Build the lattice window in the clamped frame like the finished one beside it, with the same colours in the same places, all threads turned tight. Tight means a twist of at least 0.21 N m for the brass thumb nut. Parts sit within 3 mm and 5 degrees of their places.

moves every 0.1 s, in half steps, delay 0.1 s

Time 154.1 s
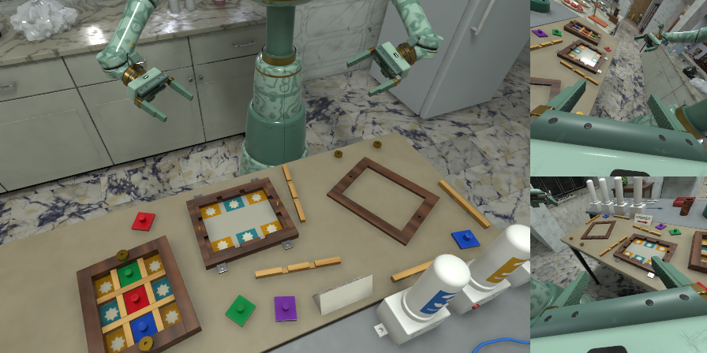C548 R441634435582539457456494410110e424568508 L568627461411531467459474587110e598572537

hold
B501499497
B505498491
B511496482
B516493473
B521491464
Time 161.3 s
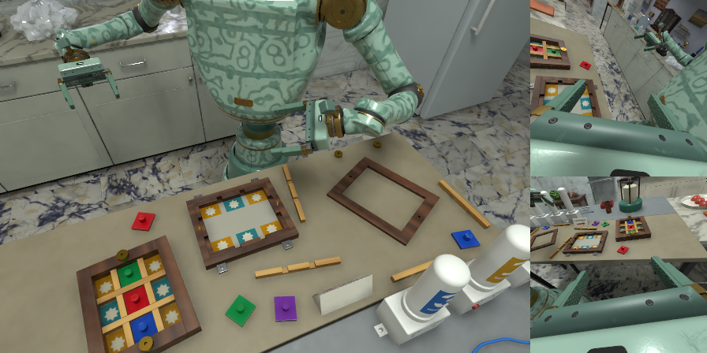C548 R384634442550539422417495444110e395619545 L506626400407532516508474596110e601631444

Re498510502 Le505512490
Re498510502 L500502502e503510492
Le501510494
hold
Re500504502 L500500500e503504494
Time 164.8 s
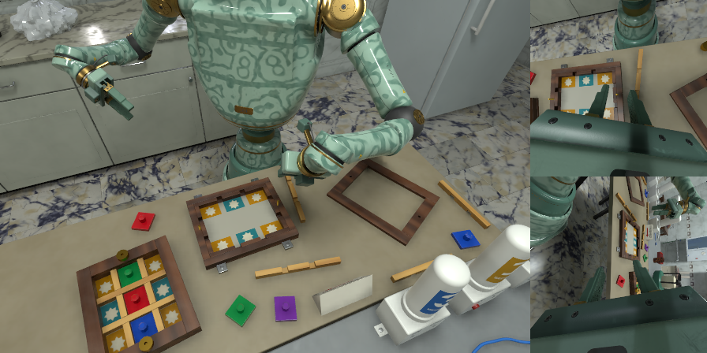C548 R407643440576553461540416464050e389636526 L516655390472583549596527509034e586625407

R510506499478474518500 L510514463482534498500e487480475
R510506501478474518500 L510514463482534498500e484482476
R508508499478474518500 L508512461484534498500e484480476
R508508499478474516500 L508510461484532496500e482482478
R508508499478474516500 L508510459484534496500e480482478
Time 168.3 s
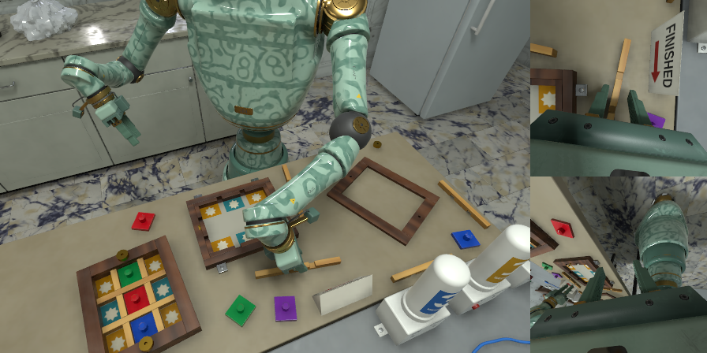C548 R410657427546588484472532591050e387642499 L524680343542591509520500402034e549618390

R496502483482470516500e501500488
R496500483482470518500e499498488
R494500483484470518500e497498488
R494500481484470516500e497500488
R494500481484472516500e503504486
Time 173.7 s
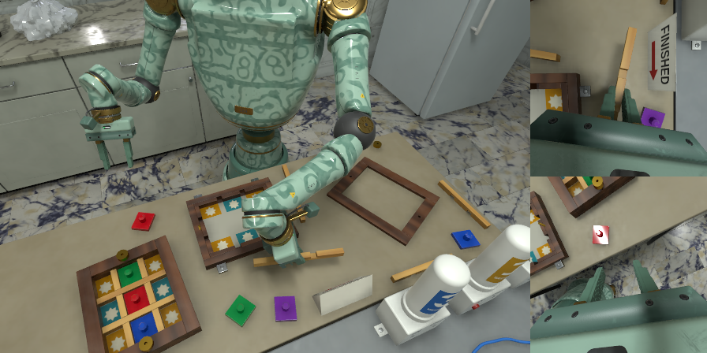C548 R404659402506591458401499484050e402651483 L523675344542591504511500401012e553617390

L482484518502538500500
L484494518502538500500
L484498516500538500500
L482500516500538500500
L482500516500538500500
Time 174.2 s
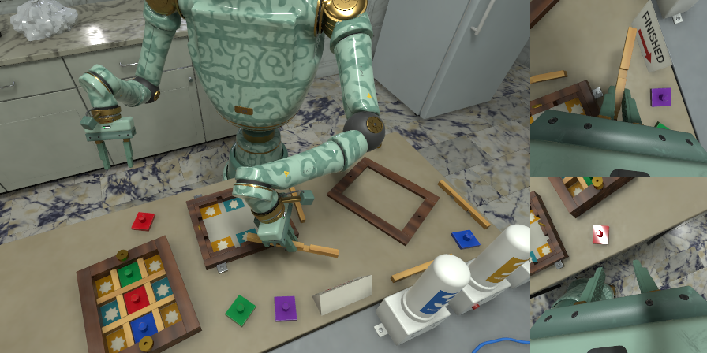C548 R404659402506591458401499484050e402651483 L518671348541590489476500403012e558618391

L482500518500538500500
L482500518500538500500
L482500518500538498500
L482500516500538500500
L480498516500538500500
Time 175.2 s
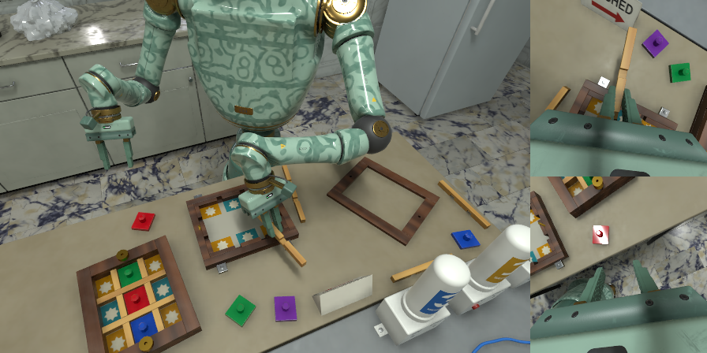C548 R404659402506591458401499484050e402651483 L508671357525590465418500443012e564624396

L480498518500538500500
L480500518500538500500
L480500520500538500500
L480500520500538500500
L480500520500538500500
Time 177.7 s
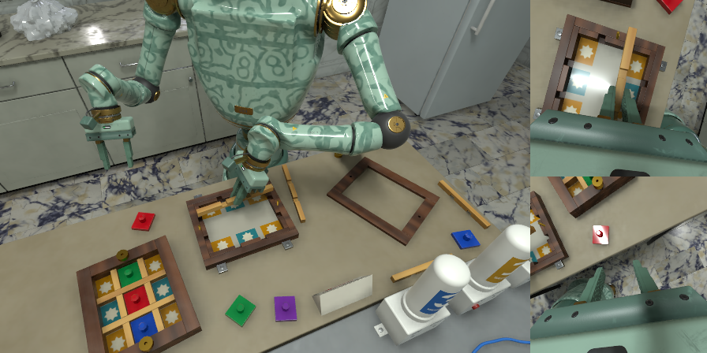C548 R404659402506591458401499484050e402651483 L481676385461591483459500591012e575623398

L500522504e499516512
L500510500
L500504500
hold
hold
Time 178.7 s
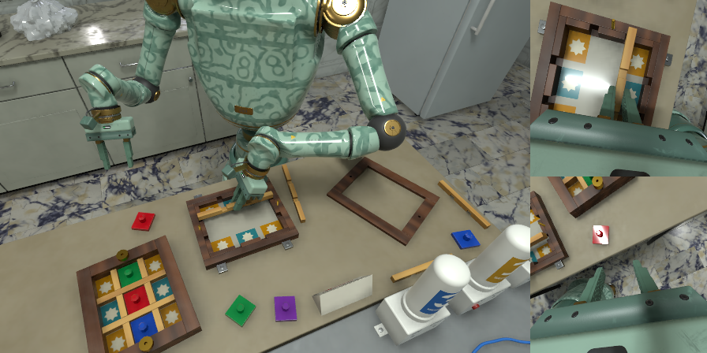C548 R404659402506591458401499484050e402651483 L481682386461591484463500593012e574626401

hold
hold
L500502500
L500506500
L500508502
L500508502
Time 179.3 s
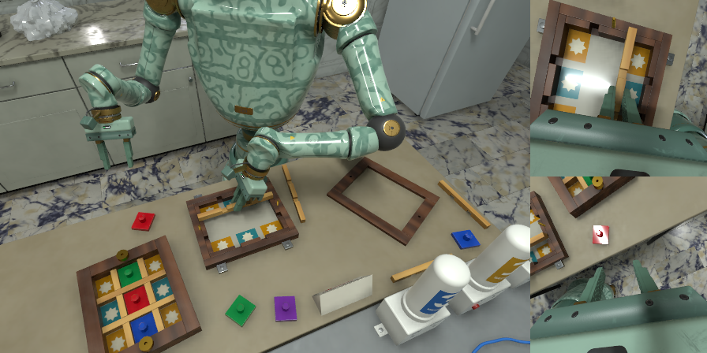C548 R404659402506591458401499484050e402651483 L481683386462591484463500593012e574626401

L500510500
L500512500
L500512500
L500510502502500500500
L500508502
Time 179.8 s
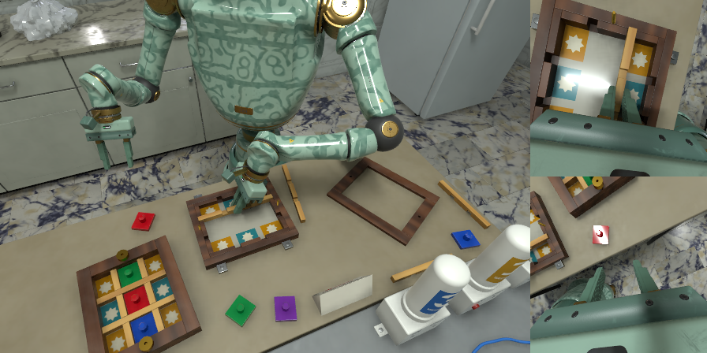C548 R404659402506591458401499484050e402651483 L481686386462591484463500593012e574627401

L500506500
L500504500
hold
hold
L500500500500500500500
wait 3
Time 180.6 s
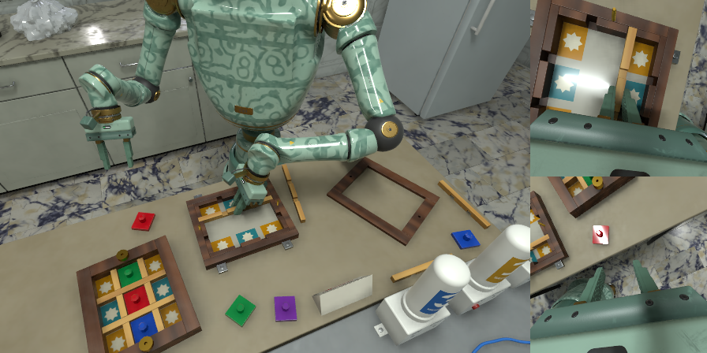C548 R404659402506591458401499484050e402651483 L481687386461591485463499593012e574628402

L500500500500500500513
hold
hold
hold
L500494500
L500484502500500498500
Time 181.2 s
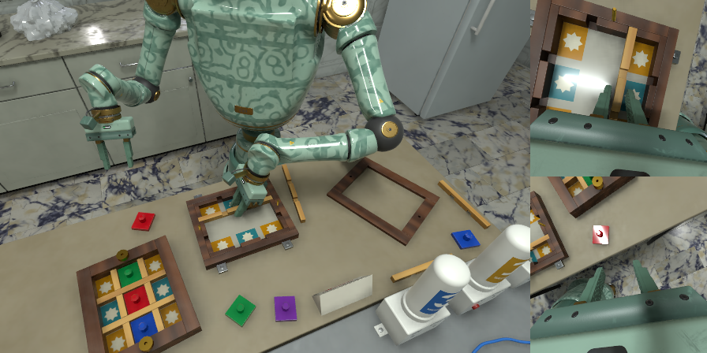C548 R404659402506591458401499484050e402651483 L481687386461591485463499593025e574628402

L502468502500500498508
L506448503500496498500
L514436505500488498500
L525440511500476498500
L535456514502466498500
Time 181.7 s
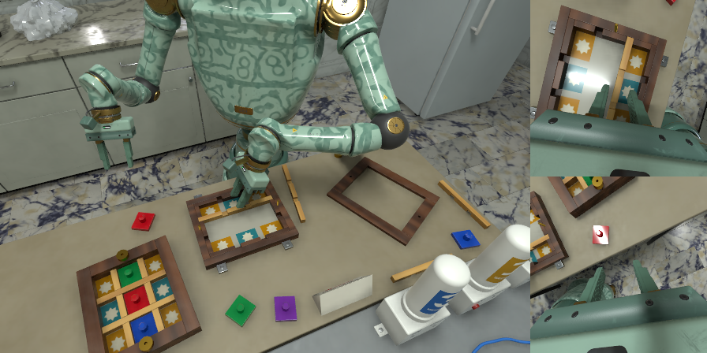C548 R404659402506591458401499484050e402651483 L483675387463591483457500590033e575623399

L539476516502462496500
L539490514502462496500
L539498514502464496500
L541502516504464496500
L541502516504462496500
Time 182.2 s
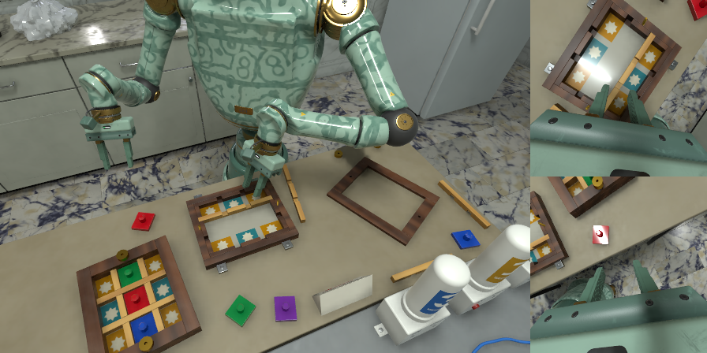C548 R404659402506591458401499484050e402651483 L493671391473593474429500570033e580622400

L538500518504462496500
L538500518504462496500
L539500516504462496500
L541500516504462496500
L538500518504464498500
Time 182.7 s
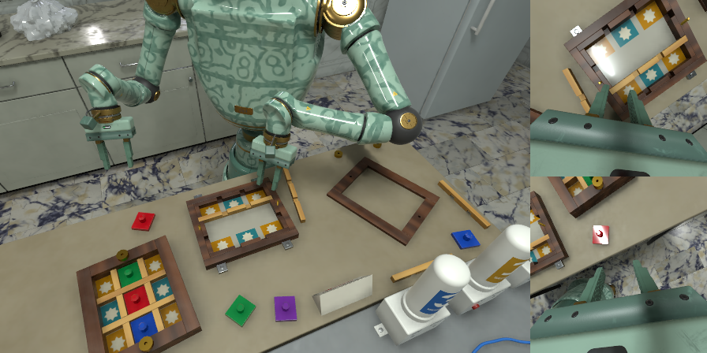C548 R404659402506591458401499484050e402651483 L504671395486594470409499541033e583622402

L538502518504464498500
L538502518504462498500
L540502518504462498500
L538502518504462498500
L538508518504462498500
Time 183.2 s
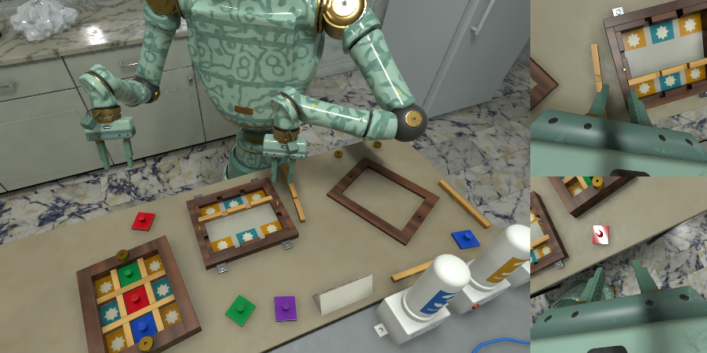C548 R404659402506591458401499484050e402651483 L514671400497596471400499507033e587622405

L536518518504466500500e518508520
L531530515504470500500
L523538510504478500500
L513538507502488500500
L506528503
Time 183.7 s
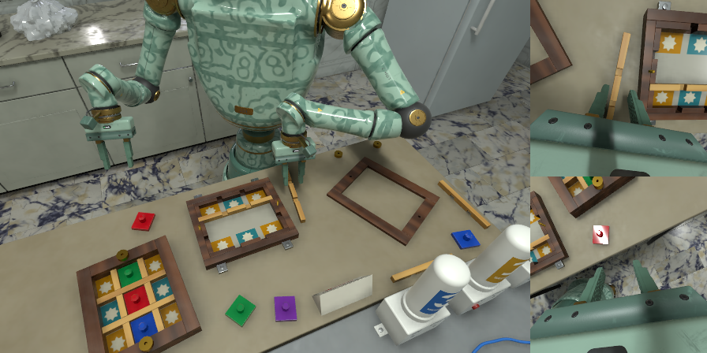C548 R404659402506591458401499484050e402651483 L522678404505597475402500480033e592624409

L502512502500498500500
L500502502
hold
hold
L500514498500502500500
L502528498500502498500
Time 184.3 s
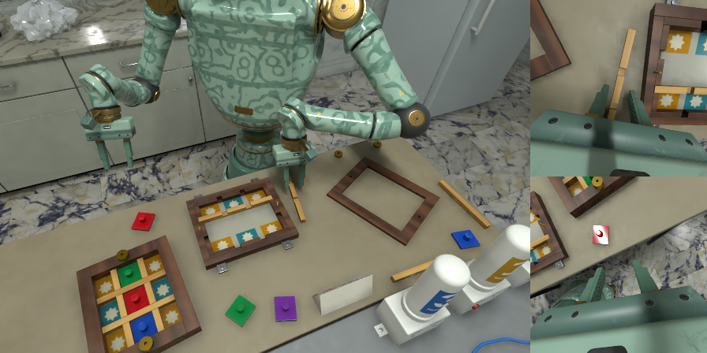C548 R404659402506591458401499484050e402651483 L523681404505597475402500479033e592625411

L502532498
L500528498
L500520500
L500512502
hold
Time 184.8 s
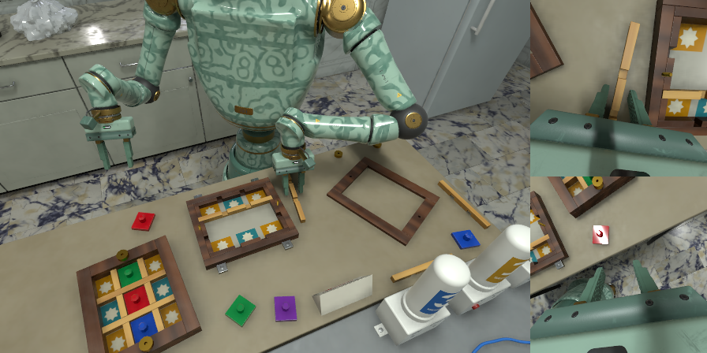C548 R404659402506591458401499484050e402651483 L523688404506597475402501479033e592627413

hold
L500500500500500500466
hold
hold
hold
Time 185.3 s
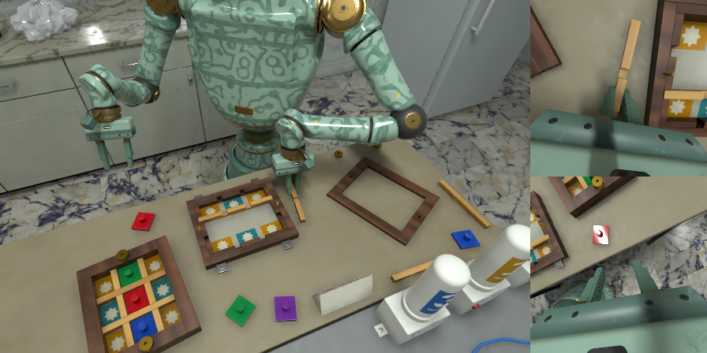C548 R404659402506591458401499484050e402651483 L523689404506597475402501479013e592627413

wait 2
L502486500
L500472500
L496454496500502500500
L489440489500508500500
L473436471500518500500
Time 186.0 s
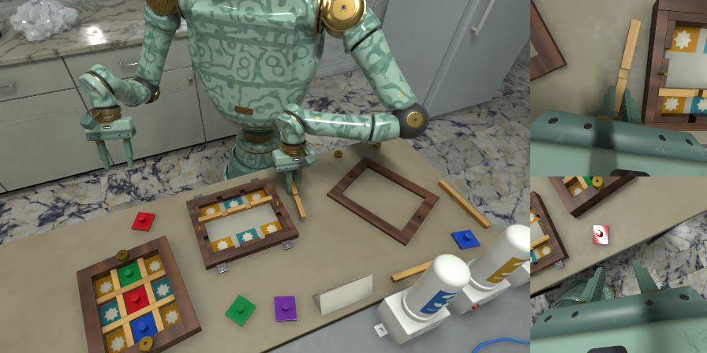C548 R404659402506591458401499484050e402651483 L523684403506597475402500480012e592626411

L456444453500528500500
L449462445500534500500
L449480445500536500500
L453492447500536500500
L455496451498536502500
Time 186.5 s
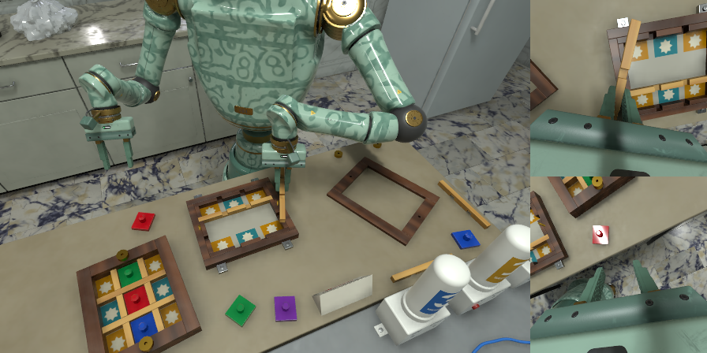C548 R404659402506591458401499484050e402651483 L512672391499597475400501506012e585621402

L456498455498536502500
L460498458500536502500
L464498462500536502500
L465500466498536500500
L469500473498536500500
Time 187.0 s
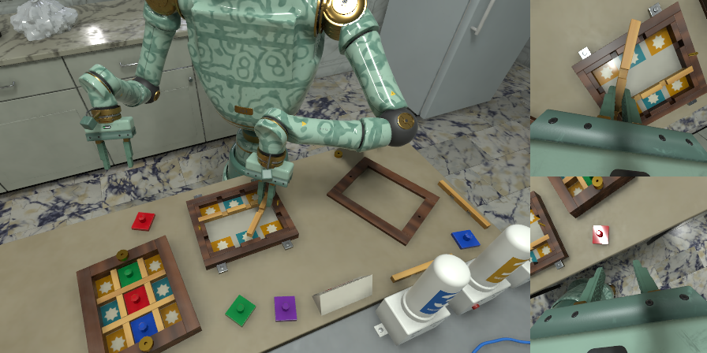C548 R404659402506591458401499484050e402651483 L501671379490597477408500539012e578621398

L470498475500536500500
L474498479500536502500
L476498481500538502500
L477498486500538500500
L479500490500536500500
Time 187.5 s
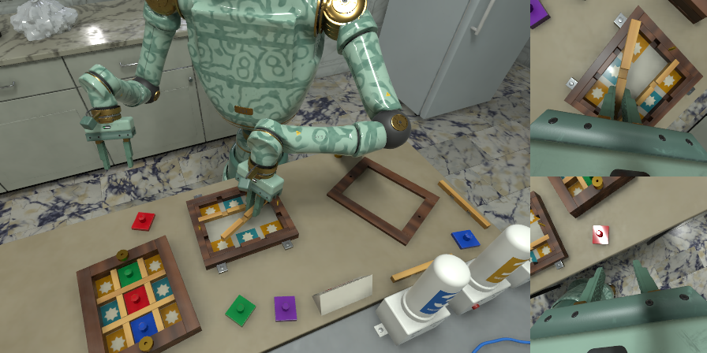C548 R404659402506591458401499484050e402651483 L493671372482597481426500568012e574620396

L482502494498536500500
L486506499498536500500
L490514501500532500500
L491524505500528500500
L493534505500520500500e495522514
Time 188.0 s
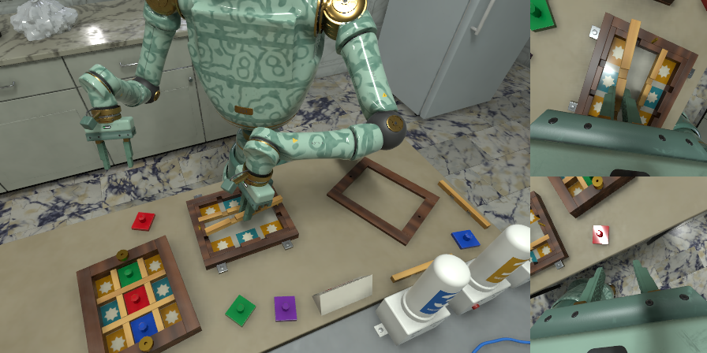C548 R404659402506591458401499484050e402651483 L488673371477597488453500588012e571620395

L496540504500512500500
L500534502500506500500
L502522500
L500510502
L500502502
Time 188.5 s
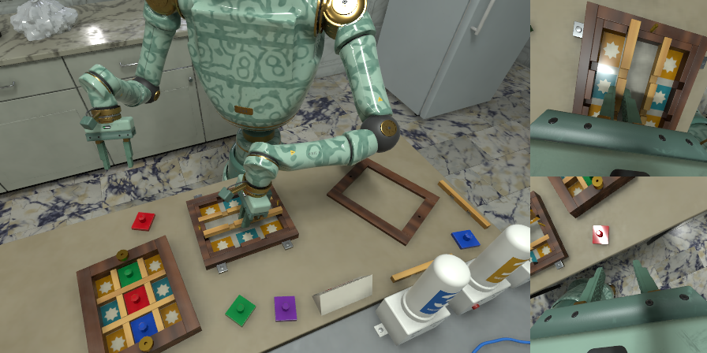C548 R404659402506591458401499484050e402651483 L487682371476597490463500593012e570625398

hold
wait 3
L500500500
L500502498502500500500
L500504500
L500504500
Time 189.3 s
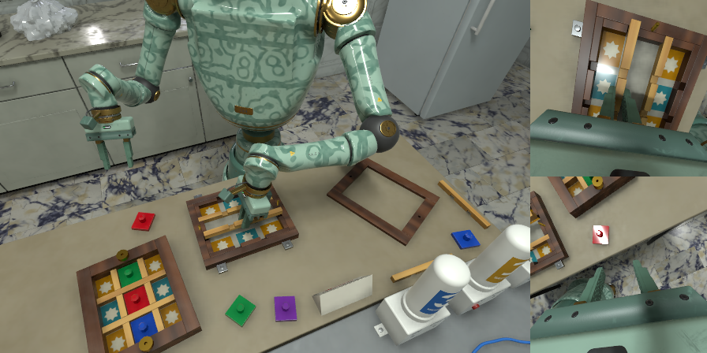C548 R404659402506591458401499484050e402651483 L487682371476597491463500593012e569625398

hold
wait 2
L500500500
L498502500
L498506502500502498500
L500510502
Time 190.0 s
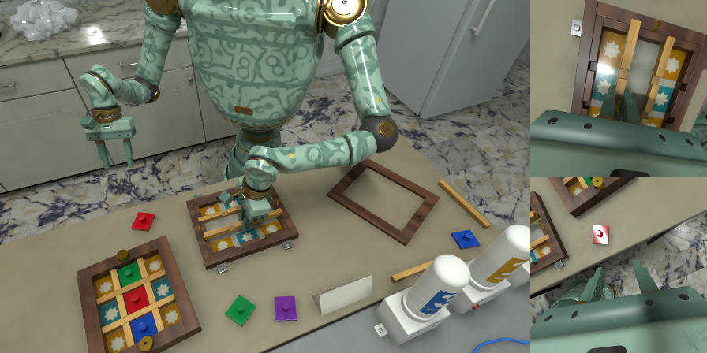C548 R404659402506591458401499484050e402651483 L487683371476597491463499593012e569626398

L500510500
L502512500
L502514500500500498500
L500514500
L500510500
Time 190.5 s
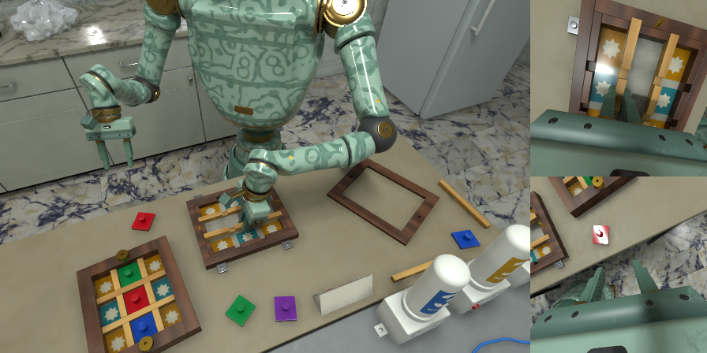C548 R404659402506591458401499484050e402651483 L487686371477597491463499593012e568627399

L500506500
hold
L500502500
hold
hold
L500500500500500502513
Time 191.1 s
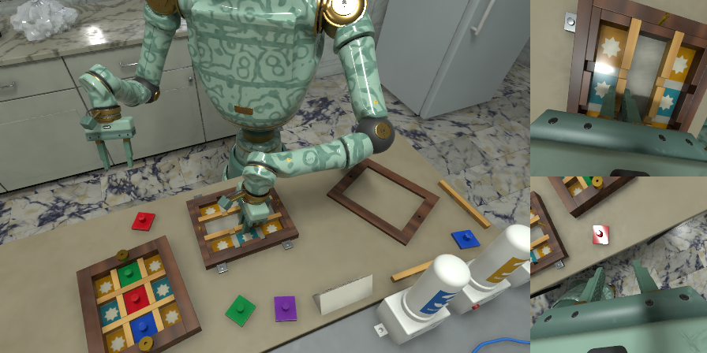C548 R404659402506591458401499484050e402651483 L487688371478597492463500593012e568627399

hold
hold
hold
L500492502
L500482502
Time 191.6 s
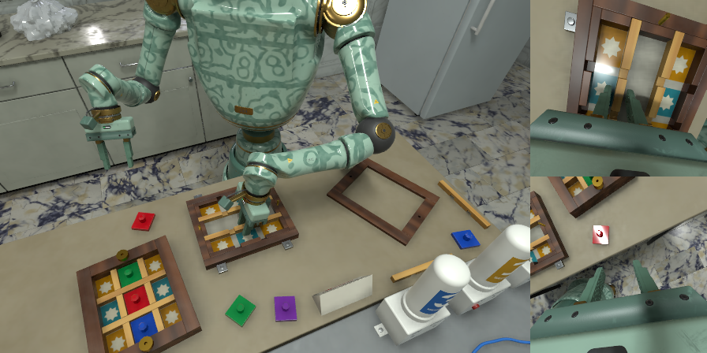C548 R404659402506591458401499484050e402651483 L487688371477597492463499593025e568627399

L504464500498500500508
L514446503500496500500
L536438506500490502500
L565444509500480502500
L589458513500474502500
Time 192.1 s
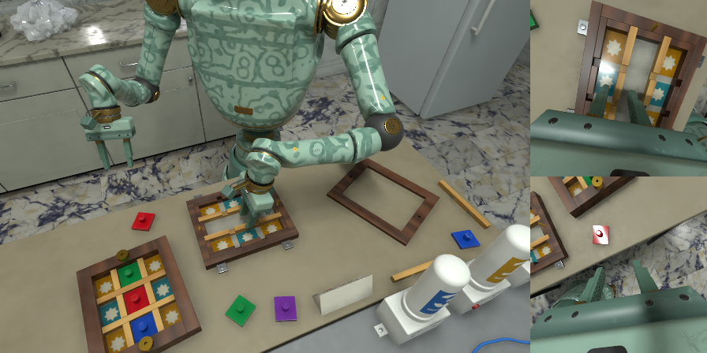C548 R404659402506591458401499484050e402651483 L490677372477597490460500592033e573622398

L601476514498470504500
L607490517498470504500
L609496515500468502500
L609500515500468502500
L607500515498468502500
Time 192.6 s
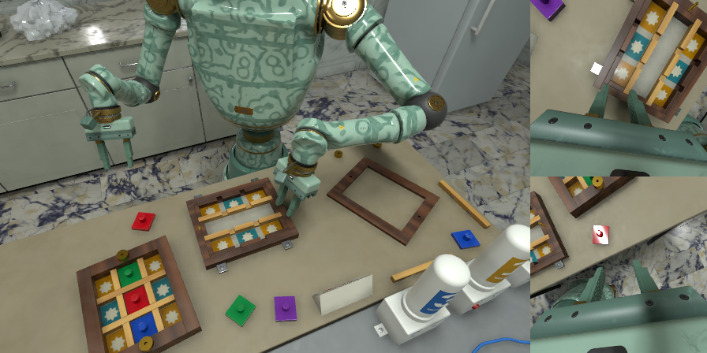C548 R404659402506591458401499484050e402651483 L517671376478596482437500577033e598613408

L607500515498470502500
L607500515498470502500
L607500515498468502500
L607500515498468502500
L607500515498470502500
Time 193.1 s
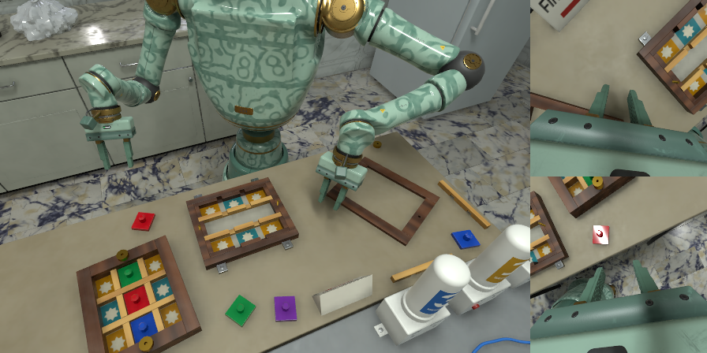C548 R404659402506591458401499484050e402651483 L546671380482595474416500555033e618596424

L607500515496470502500
L607500515496470502500
L607498515498470500500
L607498515498468500500
L609500515496468502500
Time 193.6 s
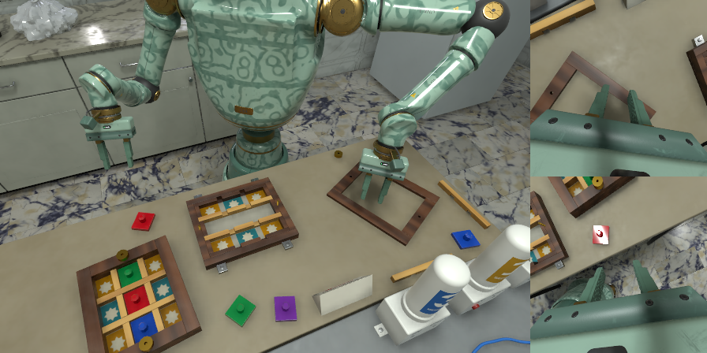C548 R404659402506591458401499484050e402651483 L576671384490594467404500529033e625573437

L609500515496468502500
L609500515498468500500
L609500515498468500500
L609500515496468500500e501482530
L611498515496470498500e501488526
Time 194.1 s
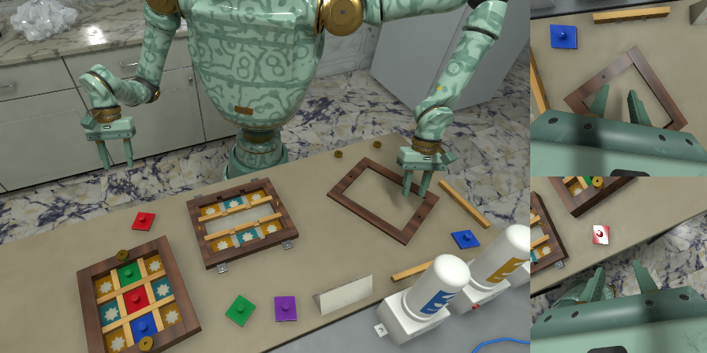C548 R404659402506591458401499484050e402651483 L605671388499593462400499499033e624560445

L609500517496470498500e502494522
R500500500 L609504517496468498500
L605512517496468500500
L595522514498474500500
L575532512498480498500
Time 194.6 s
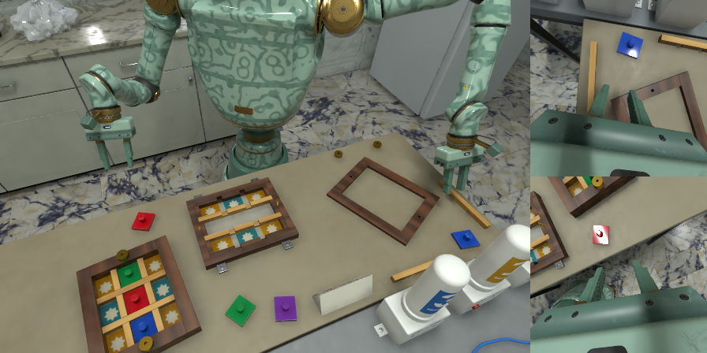C548 R404659402506591458401499484050e402651483 L635672393512591460405499470033e625559450

L552536507498484498500
L524532502
L508522501500498498500
hold
hold
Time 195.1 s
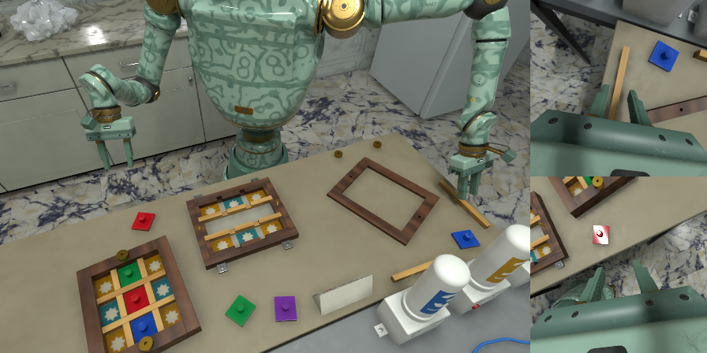C548 R404659402506591458401499484050e402651483 L647681394517591461409499459033e626567449

L500500502
hold
hold
L500512496
L503526494
